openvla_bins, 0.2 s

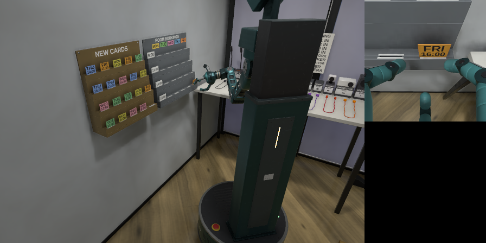R 124 -279 1646, -68 30 67, 72 10 69, 64, tips 0 -41 152, 35 20 152, -34 20 152. Base. Camera 1367, -1 -89 -46

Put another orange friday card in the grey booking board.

113 135 104 128 128 128 117 128 128 128 128 128 128 128 128 129 128 128 128
